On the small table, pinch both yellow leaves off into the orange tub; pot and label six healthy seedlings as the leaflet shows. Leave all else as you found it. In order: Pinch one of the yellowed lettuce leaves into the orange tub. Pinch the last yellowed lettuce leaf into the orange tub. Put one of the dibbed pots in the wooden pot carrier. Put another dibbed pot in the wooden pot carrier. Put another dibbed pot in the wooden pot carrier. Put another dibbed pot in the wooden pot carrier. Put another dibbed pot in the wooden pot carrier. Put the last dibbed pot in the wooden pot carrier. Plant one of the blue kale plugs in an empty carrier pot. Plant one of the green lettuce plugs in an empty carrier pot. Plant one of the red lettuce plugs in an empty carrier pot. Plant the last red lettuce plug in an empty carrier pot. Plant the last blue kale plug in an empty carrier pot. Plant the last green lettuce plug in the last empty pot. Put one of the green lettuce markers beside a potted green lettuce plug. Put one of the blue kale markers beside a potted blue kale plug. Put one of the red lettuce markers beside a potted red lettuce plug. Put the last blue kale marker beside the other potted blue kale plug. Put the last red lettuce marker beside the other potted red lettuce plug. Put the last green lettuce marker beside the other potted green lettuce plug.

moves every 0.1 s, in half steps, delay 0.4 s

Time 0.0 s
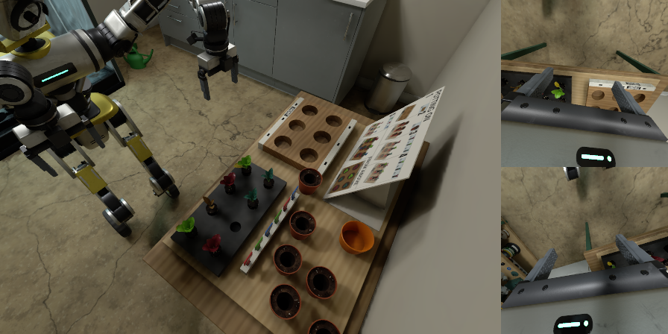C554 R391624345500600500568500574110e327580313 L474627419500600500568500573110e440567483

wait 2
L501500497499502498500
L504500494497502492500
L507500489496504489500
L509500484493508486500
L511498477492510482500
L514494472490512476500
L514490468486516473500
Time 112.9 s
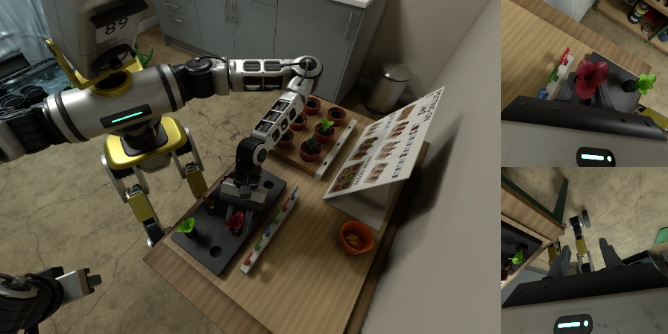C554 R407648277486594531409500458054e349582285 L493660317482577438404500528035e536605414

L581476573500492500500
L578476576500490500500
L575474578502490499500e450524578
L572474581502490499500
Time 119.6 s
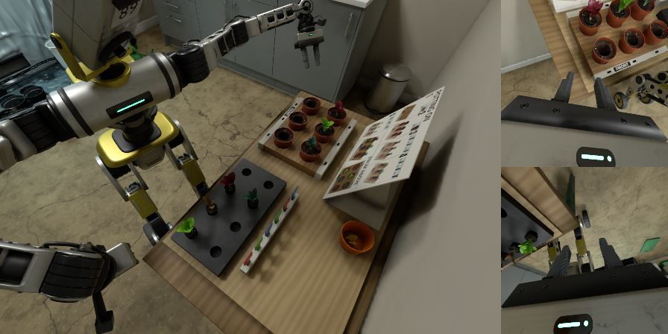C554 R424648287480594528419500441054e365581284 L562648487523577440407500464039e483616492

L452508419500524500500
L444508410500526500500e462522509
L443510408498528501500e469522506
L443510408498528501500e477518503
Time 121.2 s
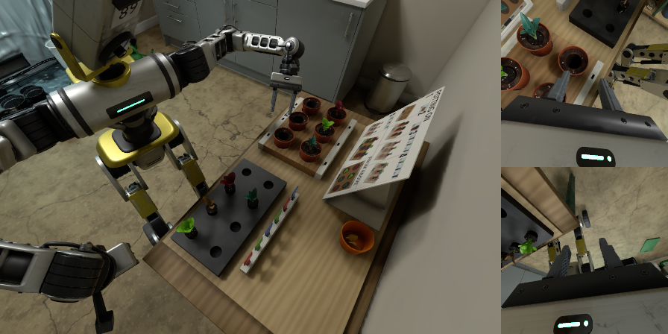C554 R424648287480594528419500441054e365581284 L522655418480577439405501532054e475624494

L445508412500528500500e577474461
L445510412500528500500e585466447
L446510409498526501500
L447508411498526501500
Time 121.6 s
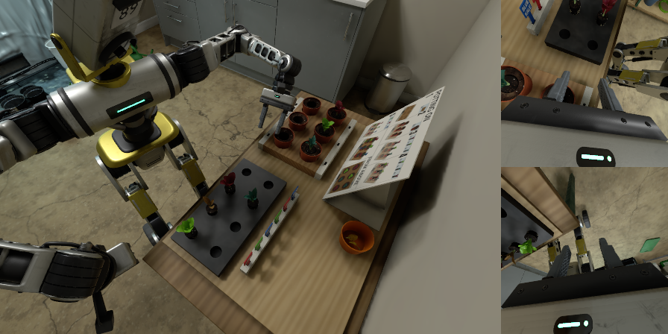C554 R424648287480594528419500441054e365581284 L510658398468577445413500550054e488620489

L447510411500526500500
L447522415500522500500
L447532424500518500500
L460534447497510499500
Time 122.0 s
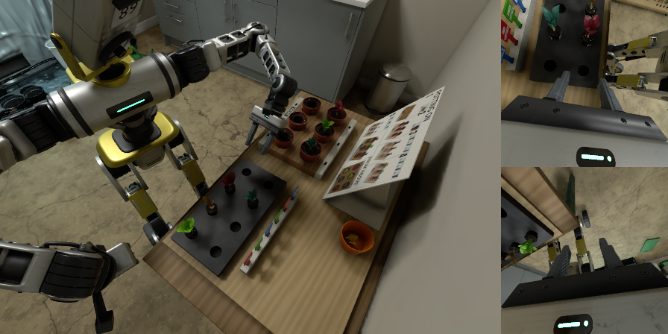C554 R424648287480594528419500441054e365581284 L498660379457577453426500567054e507612475

L474530469497504499500e520488448
L488518486
hold
hold
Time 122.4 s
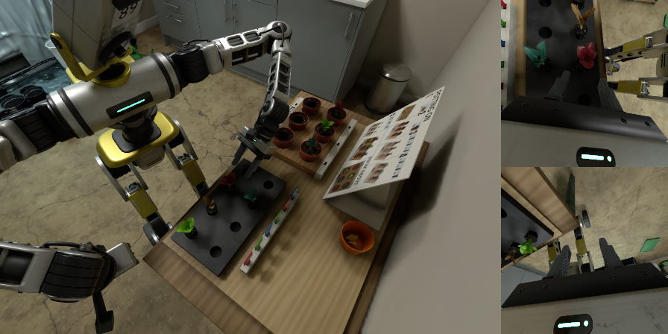C554 R424648287480594528419500441054e365581284 L487666363451577459436499577054e521604455

hold
hold
hold
L502500499
hold
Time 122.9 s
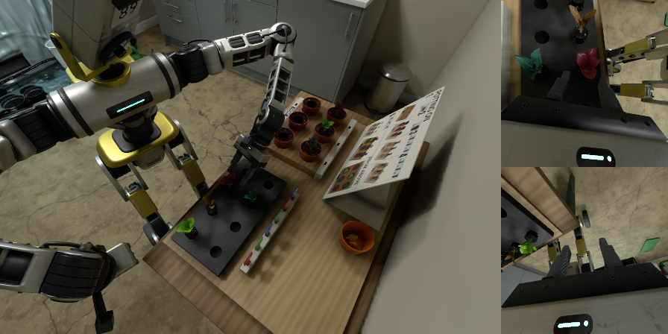C554 R424648287480594528419500441054e365581284 L485668361451577459436500577054e522603452

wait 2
L493508495
L484520488e507512480
L478528485
L477532483
L480530484
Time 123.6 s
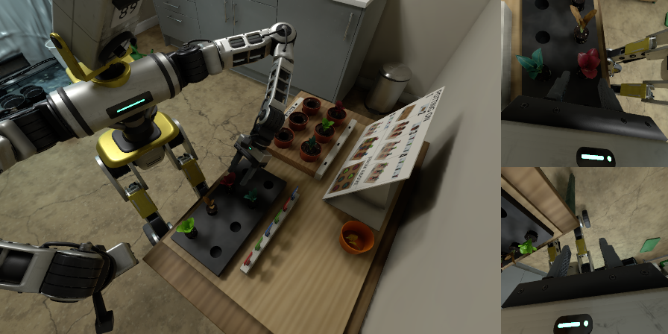C554 R424648287480594528419500441054e365581284 L486668361451577459436500577054e523603451

L484524488
L492512493
hold
L500500500
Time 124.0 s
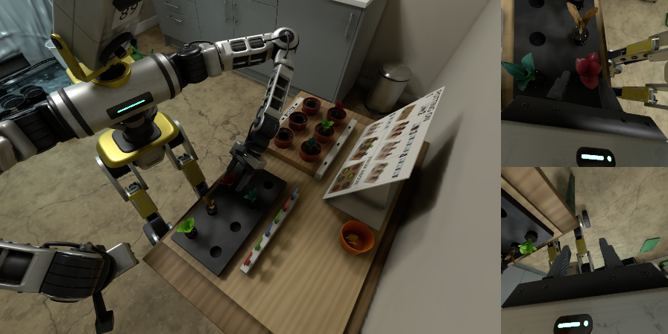C554 R424648287480594528419500441054e365582284 L481674357451577459436500577054e525605444

L500500500500500500478
hold
hold
hold
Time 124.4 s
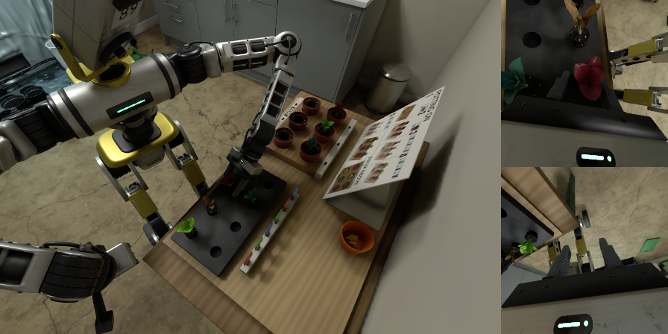C554 R424648287480594528419500441054e365582284 L479677356451577459436500577054e525605442

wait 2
L500488500
L500474500
L500458500
L505448504
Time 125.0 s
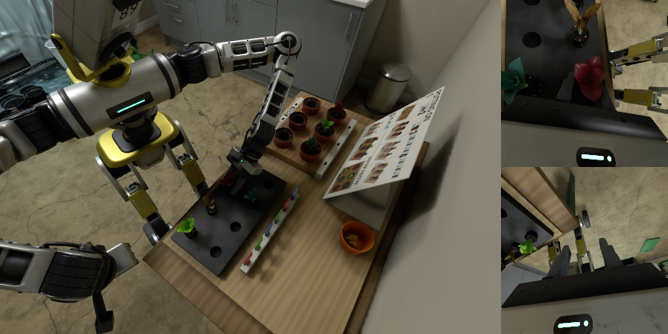C554 R424648287480594528419500441054e365582284 L479677356451577459436500577035e525605442

L521442523
L542444543
L559458563
L572474577
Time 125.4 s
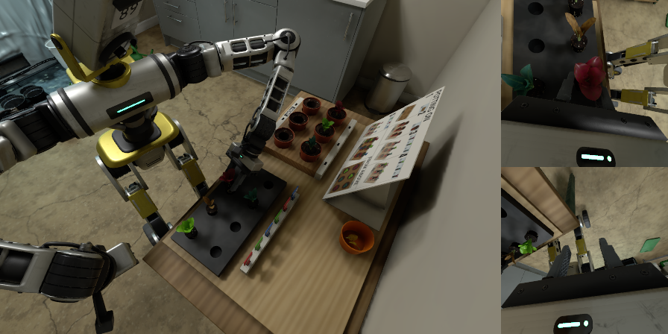C554 R424648287480594528419500441054e365582284 L480668356451577459436500577035e524603445

L576482582
L578484581
L578484581
L579484582
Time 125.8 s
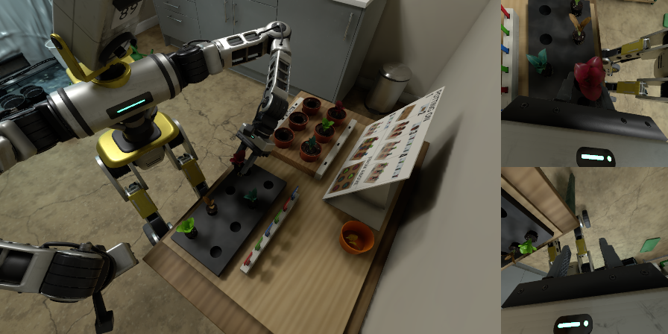C554 R424648287480594528419500441054e365582284 L492659369451576458436500577035e516607464

L579484582e466518534
L577484583e476518522
L575490580e484514513
L570500574e490510507
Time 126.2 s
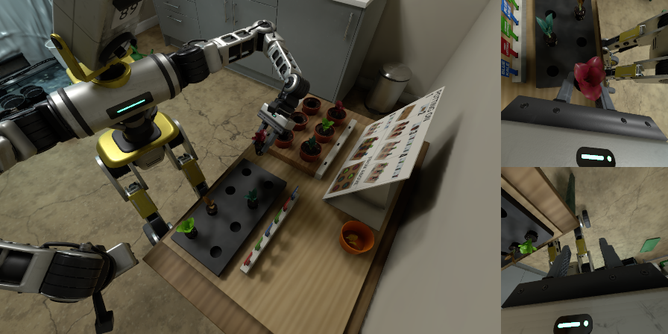C554 R424648287480594528419500441054e365582284 L508655387451576458436500577035e506611476

L547520549502500499500
L524536523
L508528507
L504510503502500499500
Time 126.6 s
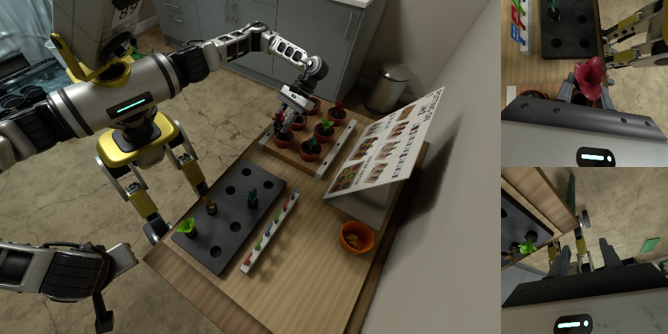C554 R424648287480594528419500441054e365581284 L524652405450576458436500577035e502614480

L501502502
hold
hold
L502512499
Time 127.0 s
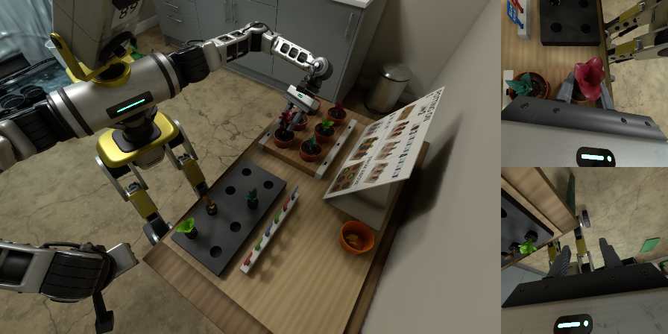C554 R424648287480594528419500441054e365581284 L527657408451577459436500577035e502614480

L502524499
L502532499
L500536500
L500534500
L502528499
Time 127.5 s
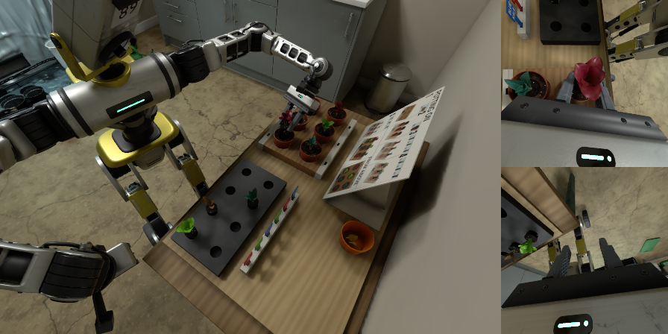C554 R424648287480594528419500441054e365581284 L527659408451577459436500577035e502614480

L500516500
L500504500500500500510
L500500500500500500504
hold
